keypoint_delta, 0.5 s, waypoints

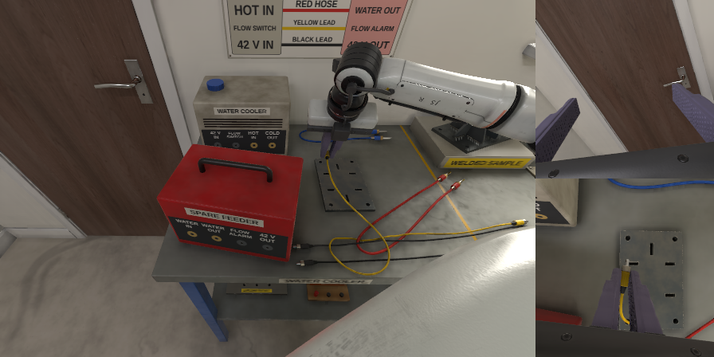R 153 395 475, 5 93 35, 99 0 -12, 11. L -426 -30 88, -36 15 92, 90 31 30, 128. Base. Head -29 46. Camera 1365, 0 72 69, 100 0 0

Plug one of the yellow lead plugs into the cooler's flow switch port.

R315528543502498500480499507 L500500500500500500500500500 B500500500
